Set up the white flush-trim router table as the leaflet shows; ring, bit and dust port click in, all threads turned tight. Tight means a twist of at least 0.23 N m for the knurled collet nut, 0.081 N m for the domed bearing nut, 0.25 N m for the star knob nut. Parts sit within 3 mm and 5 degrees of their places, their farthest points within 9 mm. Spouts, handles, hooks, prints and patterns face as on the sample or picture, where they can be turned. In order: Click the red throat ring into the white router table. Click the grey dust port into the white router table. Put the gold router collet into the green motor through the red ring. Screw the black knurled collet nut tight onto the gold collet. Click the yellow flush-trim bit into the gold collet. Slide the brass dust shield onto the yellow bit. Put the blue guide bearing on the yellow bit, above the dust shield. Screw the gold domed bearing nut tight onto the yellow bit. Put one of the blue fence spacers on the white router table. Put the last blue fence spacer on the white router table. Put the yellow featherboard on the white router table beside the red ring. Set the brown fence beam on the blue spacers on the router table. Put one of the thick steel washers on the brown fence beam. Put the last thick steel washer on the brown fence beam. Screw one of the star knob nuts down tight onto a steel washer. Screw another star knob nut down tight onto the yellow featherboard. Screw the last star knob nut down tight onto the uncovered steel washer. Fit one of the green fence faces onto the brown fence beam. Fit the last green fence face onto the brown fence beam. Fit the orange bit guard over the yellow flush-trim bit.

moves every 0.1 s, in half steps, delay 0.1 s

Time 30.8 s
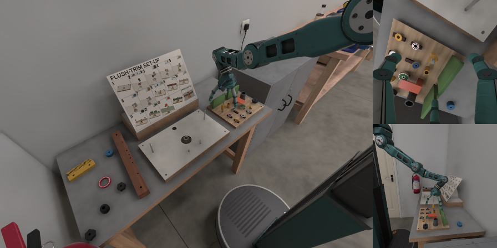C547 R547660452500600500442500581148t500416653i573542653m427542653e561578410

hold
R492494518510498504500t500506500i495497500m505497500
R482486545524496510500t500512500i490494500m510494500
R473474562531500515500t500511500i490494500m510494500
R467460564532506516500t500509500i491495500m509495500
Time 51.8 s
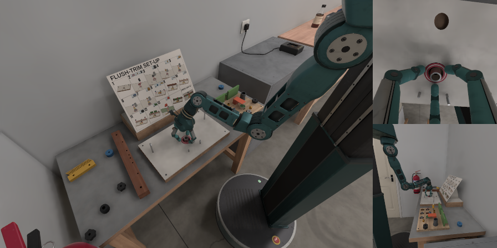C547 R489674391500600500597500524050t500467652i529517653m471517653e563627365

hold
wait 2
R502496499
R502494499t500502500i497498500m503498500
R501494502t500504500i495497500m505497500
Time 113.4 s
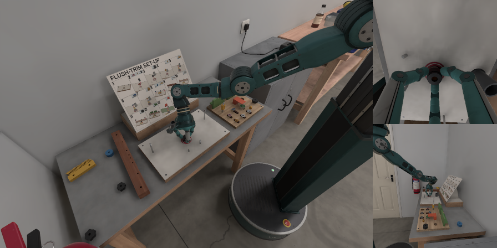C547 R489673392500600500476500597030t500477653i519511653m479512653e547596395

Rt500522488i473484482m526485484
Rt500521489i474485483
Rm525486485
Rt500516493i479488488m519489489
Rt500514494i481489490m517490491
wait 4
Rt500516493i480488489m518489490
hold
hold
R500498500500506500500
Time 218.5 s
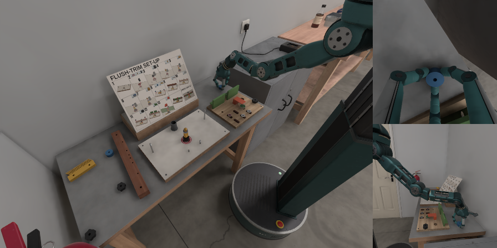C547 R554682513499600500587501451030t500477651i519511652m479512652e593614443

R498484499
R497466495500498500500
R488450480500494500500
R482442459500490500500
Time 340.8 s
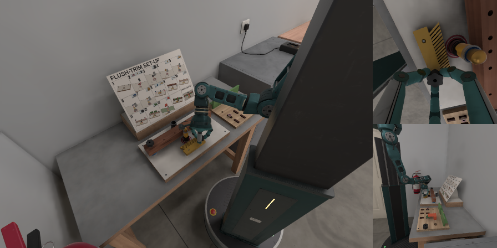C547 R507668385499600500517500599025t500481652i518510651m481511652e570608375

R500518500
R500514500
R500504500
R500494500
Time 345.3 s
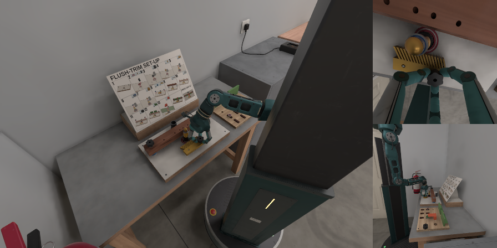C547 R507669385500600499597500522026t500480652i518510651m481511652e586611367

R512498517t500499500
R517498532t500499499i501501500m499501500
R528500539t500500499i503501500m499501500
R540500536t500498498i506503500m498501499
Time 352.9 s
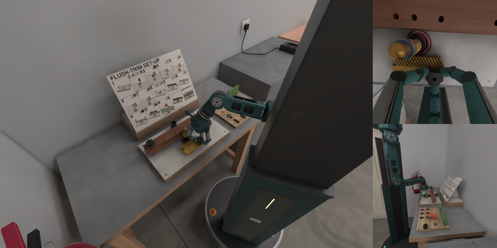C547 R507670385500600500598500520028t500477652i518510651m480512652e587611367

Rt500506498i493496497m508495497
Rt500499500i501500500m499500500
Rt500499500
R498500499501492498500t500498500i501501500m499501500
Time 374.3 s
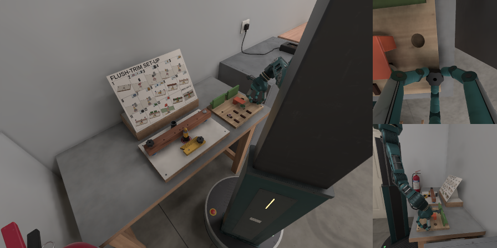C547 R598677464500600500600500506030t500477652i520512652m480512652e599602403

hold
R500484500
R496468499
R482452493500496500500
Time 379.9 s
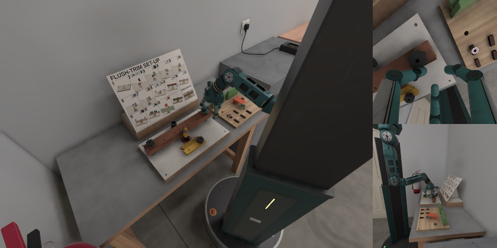C547 R522658420500600500593500464046t500470651i527516652m473516652e587611368

R469500529t500493502
R481500536t500494502
R494500542
R509498539
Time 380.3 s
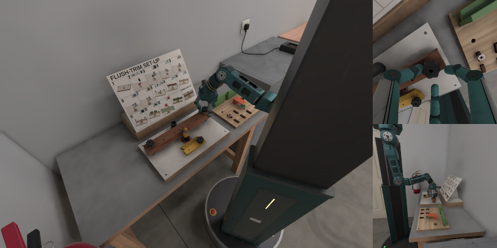C547 R518658426500600500593500464050t500463653i527516652m473516652e581610373

R523498532t500501500
R534500518t500504499
R539500503t500504499
R537500489t500505499i501500501
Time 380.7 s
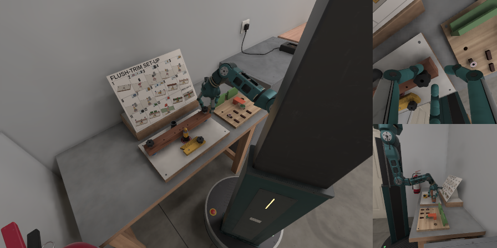C547 R524658430499600500593501464050t500464653i527516652m473516652e583610373

R530500476
R519500464t500506498
R506500455
R487502453t500502499
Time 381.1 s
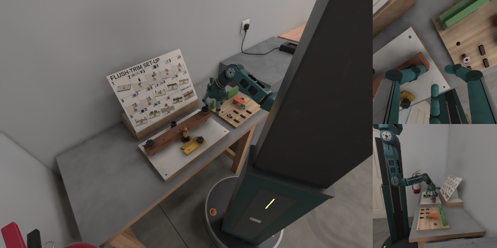C547 R529658425500600500593501463045t500472651i528516653m473516652e587611368

R472502462t500498501
R461502478t500496502
R457502496t500494502
R457500514t500493502
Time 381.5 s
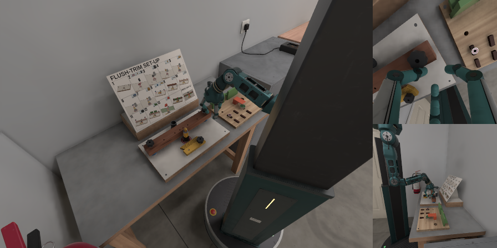C547 R523658419500600500593500464044t500473651i528516653m473516652e587611368

R464500528t500492502
R477500538t500493502
R493500546t500494502
R511500543
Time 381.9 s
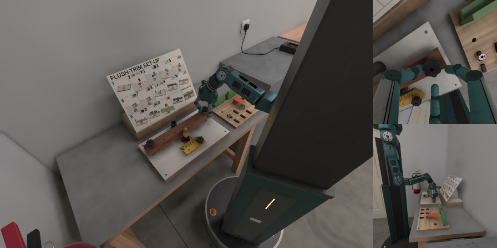C547 R518658426500600500593500464050t500465653i528516653m473516652e581610373

R523500532t500501499
R534500518t500503499
R539500503t500503499
R536498488
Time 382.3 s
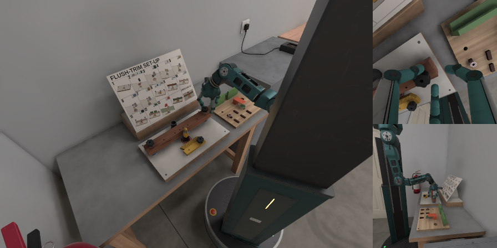C547 R525658430499600500593501464050t500464653i528516653m473516652e583610373

R530500476t500504499
R519500464t500505499
R506500455t500505499
R487502453t500502500
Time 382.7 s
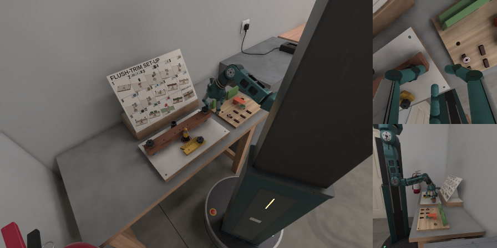C547 R529658424499600500593501463045t500472651i528516653m473516652e588611368

R471502463
R458502478t500496501
R454502496
R459500513t500493502
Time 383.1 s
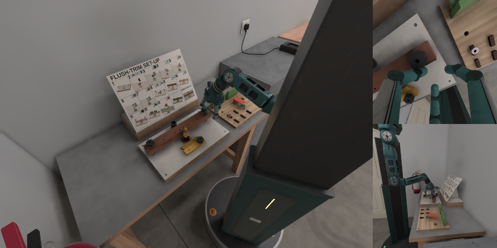C547 R523658419500600500593500464044t500473651i528516653m473516652e587611368

R466500529t500492502
R477500538t500493502
R489500545502498501500t500493501
R489500535500486500500
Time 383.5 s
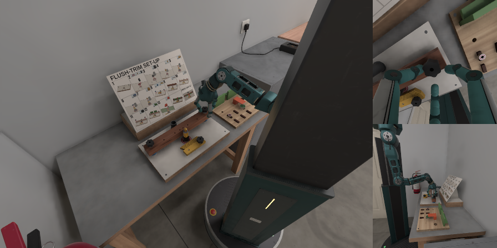C547 R518659427500600500594500466050t500464653i528516653m473516652e581610373

R483500520500468500500t500501500
R488502505500438500500t500503499
R494500501500414500500
R498498499502400501500
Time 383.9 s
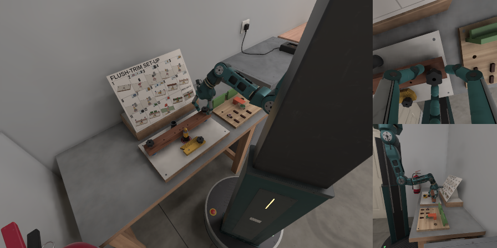C547 R516659428500600500599500514048t500467652i528516653m473516652e577609380

R499498502502398501500t500502500i497498499m502499500
R500500503500398500500t500504500i495497499m504498500
R499500502498406499500
R498500499497440500500t500504500i496498500m504498500
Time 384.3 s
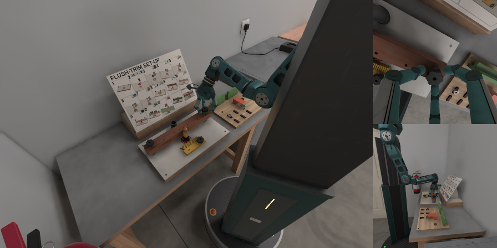C547 R516659428500600500567500574040t500471652i524514652m476514652e570606389

Rt500504500i496498500m504498500
Rt500504500m504498500
Rt500504500i496498500m504498500
Rt500504500i496498500m504498500
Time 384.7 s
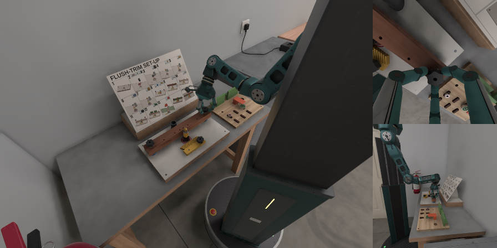C547 R516659428500600499564501577032t500475652i521512652m480512652e569605391

R500500503t500504500i496498500m504498500
Rt500504500i501500500m500500499
Rt500501500i498499499m503498499
Rt500509496i486492493m515491493
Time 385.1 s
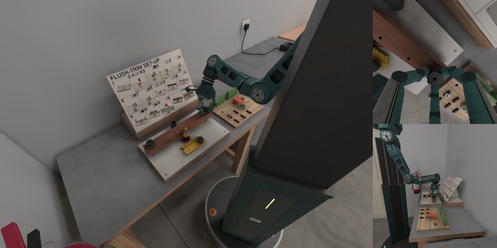C547 R516659428500600499565501576027t500478652i519511652m481511653e569605391

Rt500518491i476486486m525485485
Rt500522488i471484481m530483480
R500500500500532500500
R500500500501576498500i473484482
R500498500503606500500
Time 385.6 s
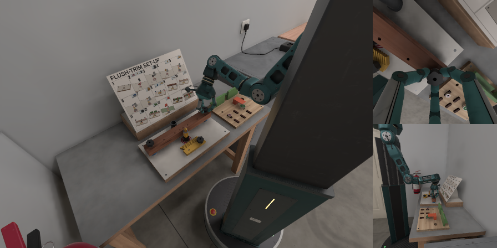C547 R516659428500600499581500558025t500480651i518510652m482510652e572606387

R500498500502614501500
R500500500502614501500
R500500500500612500500
R500498500502580501500
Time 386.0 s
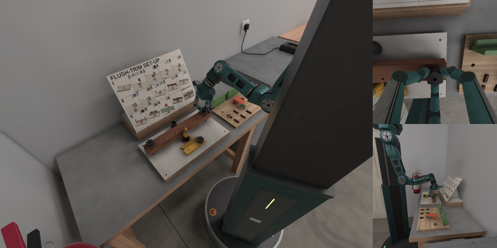C547 R516659428500600500598500479025t500480651i518510652m482510652e578609377

R500498500500536503500
hold
hold
Rt500519490i475486484m526485483
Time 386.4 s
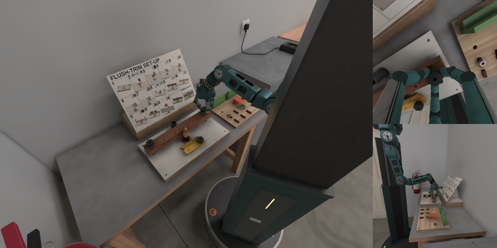C547 R516659428499600500593501464025t500480651i518510652m482510652e579610375

R500498500501500498500t500509496i488493494m513493494
Rt500499500i500500501m500500501
R500498500500494500500t500499500i501500500m499500500
R500500500500454500500t500499500i501501500m499501500
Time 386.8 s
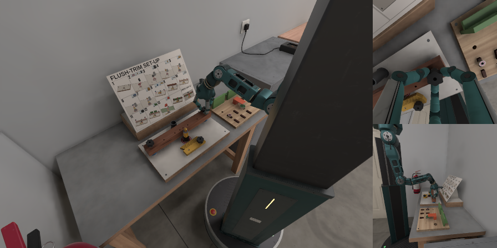C547 R516659428500600500595500469029t500477652i520511653m480511653e579610376

R500502500500412500500t500499500i501501499m499501499
R500500500500390500500t500497499i503502499m497502499
R499500502497386500500t500498501i498499500m503498500
R499500502497386500500i501501500
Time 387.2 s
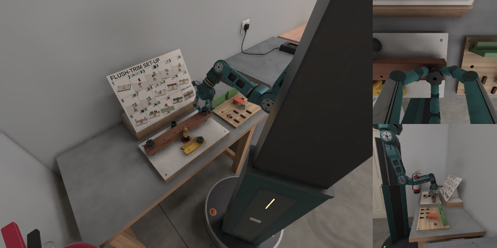C547 R516659428500600500589500545033t500475652i521512652m479512653e574608383

R499500502500394500500t500498501m499500500
R500500500500432500500t500507497i490494496m510494495
R499500502500472500500t500517492i479488489m521488487
Rt500522489i472484483m528484482
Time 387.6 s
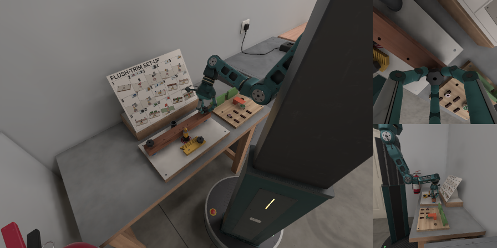C547 R516659428500600500564500577028t500477651i519511651m481511652e569605390

Rt500514493i480489489m521488488
Rt500513494i482489490m520489489
Ri481489489
Rt500514494m520488488
hold
R500498500500508500500t500515493i479488488m522487487
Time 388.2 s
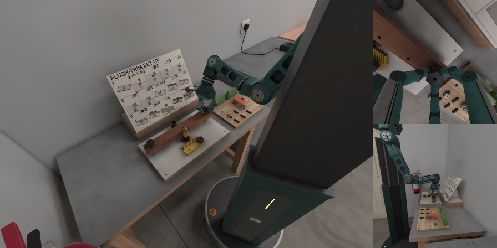C547 R516659428500600500564500577028t500478651i519511651m481511651e569605390

R500498500500546500500t500518492i476487486m525486485
R500498500500588500500t500516493i478488487m523487486
R500498500500610500500t500514494i481489489m521488488
R500498500500614500500t500515493i479489488m522487487
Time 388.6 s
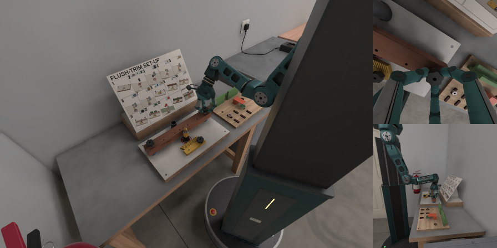C547 R516659428500600500590500544028t500478651i519511651m481511651e574608384

R500498500502614501500t500517491i476487485m525486484
R500498500502606501500t500520490i474485483m528484482
R497498500502568501500t500521489i472485481m529483480
Rm529484481
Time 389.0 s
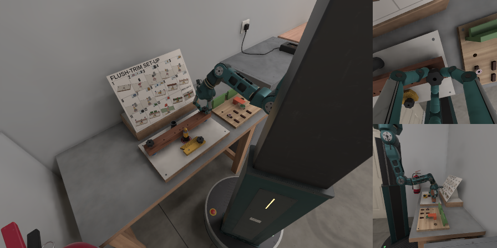C547 R516659428500600500595500469027t500478651i519511651m481511651e579610376

hold
R499498502500500500500
hold
Rt500515493i478488487m522487487
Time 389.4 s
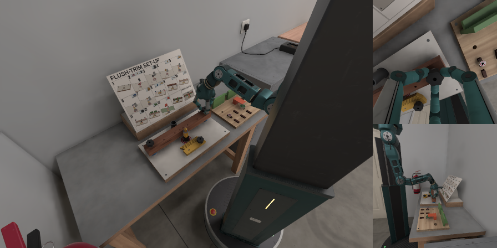C547 R516659428500600501593500464027t500478651i519511651m481511651e579610375

Rt500505498i492496497m508495497
Rt500499500i501500500m499500500
Rt500499500
R500500500500492500500t500499500i501501500m499501500
R500500500498454499500t500498500i501501500
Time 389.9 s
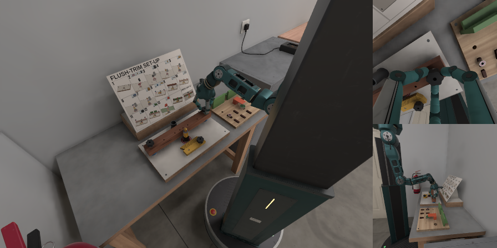C547 R516659428500600501593501464032t500476651i521512652m479512652e579610376

R500500500498412499500t500494500i505503500m495503500
R500500500500390500500t500492501i507504500m493504500
R500500500499386502500t500500501i499500501m499501500
R500500500497386500500m499500500
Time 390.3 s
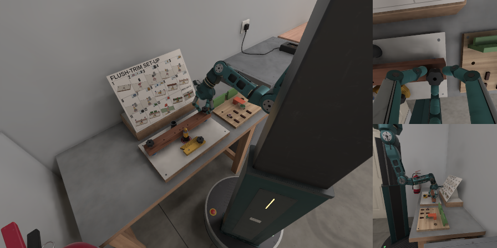C547 R516659428500600501597500525044t500470652i526515652m474515652e575608383

R499500502498392499500i497498500m499500500
R498498499500432500500t500504500i495497500m499501500
R498498499499474502500t500504500i495497500
Rt500504500
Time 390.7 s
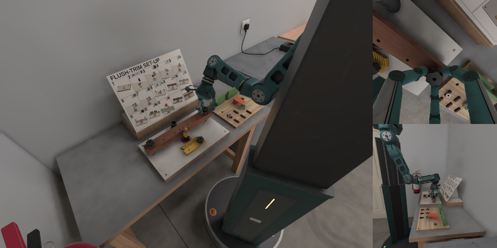C547 R516659428499600500564500577036t500476652i521512653m474515652e569605390

Rt500504500i500500499
Rt500504499i493496497m505497499
Rt500513494i481489490m517490493
Rt500517491i475485486m523487489
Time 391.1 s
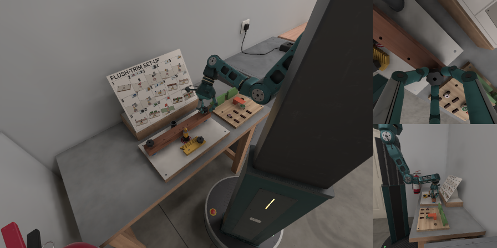C547 R516659428499600500564501577030t500478652i519511652m478513651e569605391

R503500500t500519490i473485483m521488488
Rt500516492i477487486m517490491
Rt500517492i476486486m518490491
R503500500501524498500t500519490i473484483m521488488
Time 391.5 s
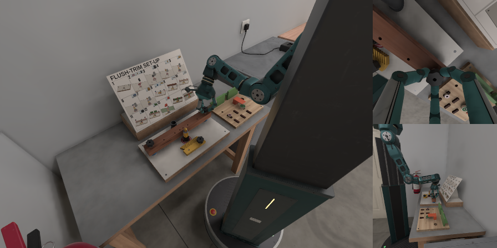C547 R516659428499600500564501577027t500479651i518511652m479512650e569605390

R503500500501568498500t500521488i470483480m524487486
R503500500500602500500t500523488i470482479m525486485
R503498500500614500500t500522488
R503498497500616500500i470482479
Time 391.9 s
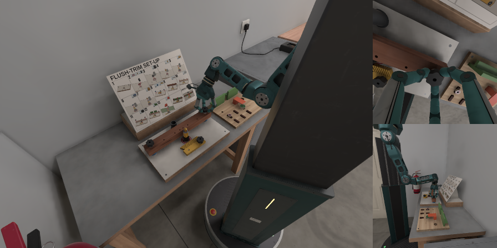C547 R516659428500600500594500535027t500480651i518510652m480512650e575608382

R503500497500616500500
R500498497500590503500
R500498497502546501500
R500498497502514501500
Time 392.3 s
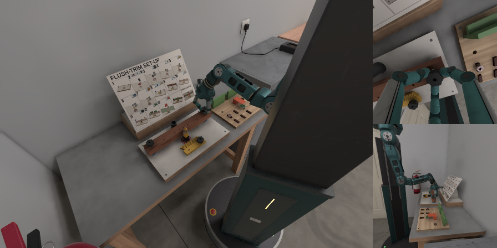C547 R516659428500600500594500465026t500480651i518510652m480512650e579610376

hold
hold
Rt500512495i484490492m513493494
Rt500499500i499500500m501500500
Ri501500500m499500500
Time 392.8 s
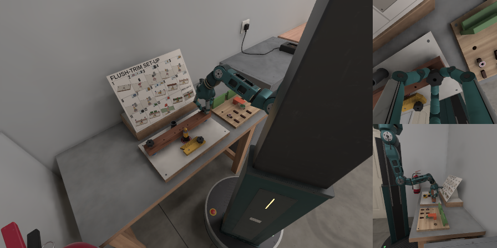C547 R516659428500600501593501464028t500479652i519511652m479512651e579610376

R500500497500494500500t500499500i501500500m499501500
R500500497498456499500t500499499i501500499m499501499
R500500500498414499500t500498499i501501499m498501499
R500500500500390500500t500492500i508504499m493504501
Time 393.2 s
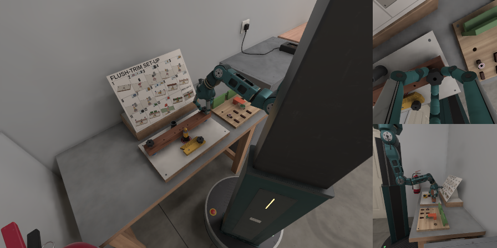C547 R516659428500600500599500484033t500476651i521512652m478513650e577609378

R500500500499384502500t500497501i498499500m499501502
R499498502499386502500t500497501i501501500
R499498502499394502500t500498501i501501501
R499498502500432500500m503498500
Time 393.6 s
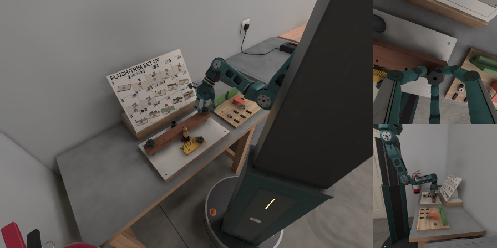C547 R516659428500600500579500562039t500471652i523513652m475514652e570606389

R499500502500474500500i502501500m504498500
R500500500
Rm503498501
R500498500500500500500m504498500
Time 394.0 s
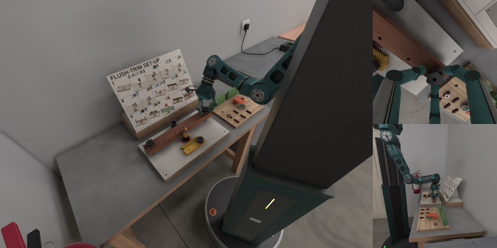C547 R516659428499600500564500577039t500469653i525514652m479512652e569605390

R500500500m504497500
Rt500502500i499499500m502499499
Rt500512496i486492495m514492493
Rt500521491i475485487m525486484
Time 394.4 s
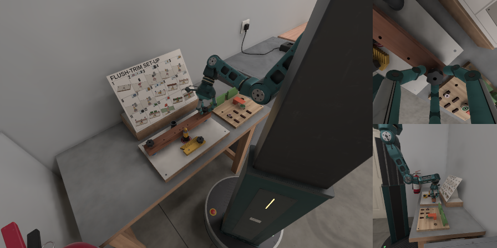C547 R516659428500600500564500577037t500471652i524514652m480511653e569605390

Rt500523489i471484482m531482479
hold
R497498500500528500500
R499498502500572500500t500517491
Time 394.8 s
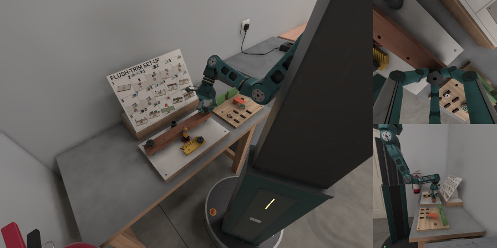C547 R516659428500600500566500576025t500478650i518510650m483510651e570605390

R499498502500604500500i476486484
R499498502502614501500t500514493i479488487m526485483
R499498502503614500500t500516492i477487485m527484481
R499498502502614501500t500517491i476486484m529484479
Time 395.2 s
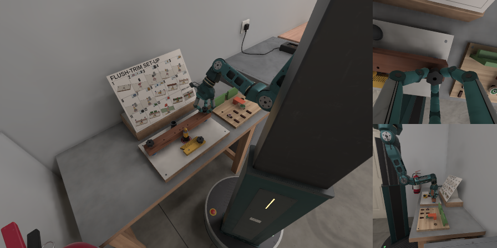C547 R516659428500600500599500512025t500478650i518510650m483510651e577609379

R497498503502586501500
R497496503502542501500m529484480
hold
hold
